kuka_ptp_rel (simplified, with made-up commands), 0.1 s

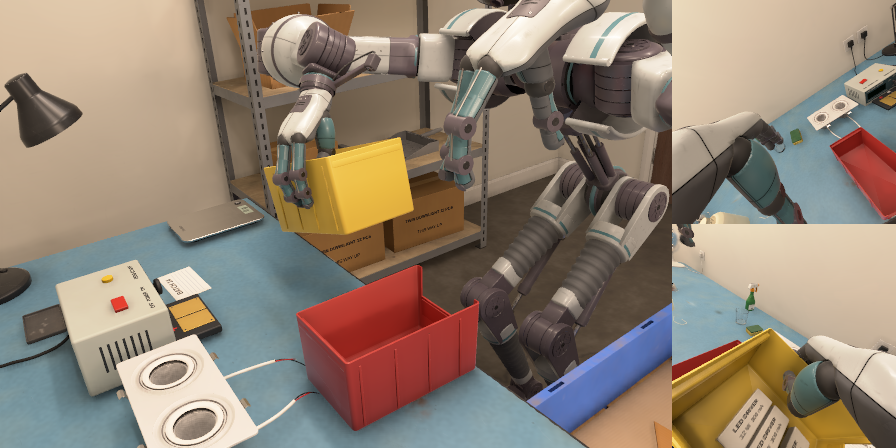R joints 133 36 -85 116 -112 67 -109, 705 70 252, -2 23 -97, 94 32 5, 0, tips 31 82 130, 30 101 155, 5 95 155. L joints 116 72 -41 106 78 -97 28, 681 462 405, 0 0 -100, -100 0 0, 119, tips 22 14 152, 30 -130 154, 6 -130 154. Torso joints 292. Camera 1117 874 604, -43 -80 -42, -85 51 -9

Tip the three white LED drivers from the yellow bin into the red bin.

R: PTP_REL {A1 -1.19, A2 -0.52, A3 1.38, A4 -1.08, A5 2.95, A6 -2.19, A7 -3.24}
L: PTP_REL {A1 -0.16, A2 0.06, A3 -0.05, A4 0.06, A5 -0.02, A6 0.14, A7 0.03}
SET_torso({t1 1.2})
